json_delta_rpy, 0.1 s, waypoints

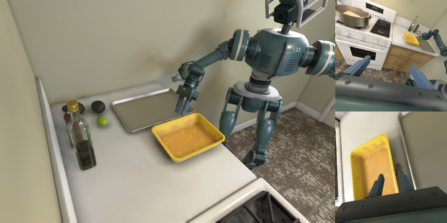R 488 -436 88, 55 -16 -82, -67 -68 -31, 40. L 330 404 286, 57 -70 -43, -75 -66 9, 110. Camera 1249 -356 659, -78 -15 -60, -24 97 8

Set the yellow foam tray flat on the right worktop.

{"right": {"position": {"x": 0.0, "y": 0.0, "z": -2.0}, "rotation": {"roll": 0.0, "pitch": -0.1, "yaw": 0.0}, "grip": 0.33}, "left": {"position": {"x": 0.1, "y": -0.1, "z": 0.0}}}
